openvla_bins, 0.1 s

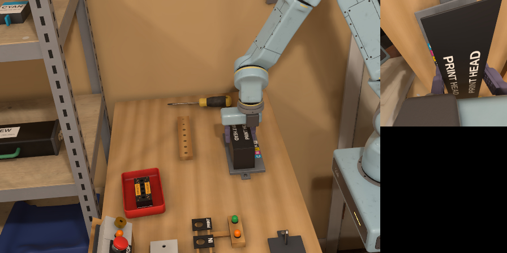R 163 26 1408, 6 82 57, -100 8 -1, 55. Base. Camera 1755, -7 -82 -57

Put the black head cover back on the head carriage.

128 128 128 128 128 128 255 128 128 128
